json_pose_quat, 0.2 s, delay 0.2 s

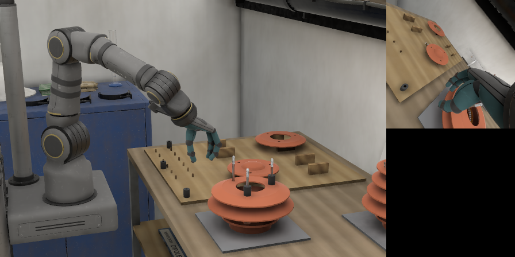R 369 -239 144, 0 -1 -100, 98 21 0, 32, tips 13 17 105, 20 62 105, 5 61 105. Base. Camera -35 -1578 628, 26 92 -28, 96 -28 -1
{"arm": {"position": [0.369, -0.239, 0.144], "rotation": [0.003, 0.628, 0.778, -0.001], "gripper": 0.032, "thumb": [0.013, 0.017, 0.105], "index": [0.020, 0.062, 0.105], "middle": [0.005, 0.061, 0.105]}, "base": [0.000, 0.000, 0.000]}

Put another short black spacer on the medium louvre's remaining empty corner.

{"arm": {"position": [0.349, -0.171, 0.082], "rotation": [0.000, 0.508, 0.861, -0.002], "thumb": [0.012, 0.016, 0.105], "index": [0.020, 0.062, 0.106]}}
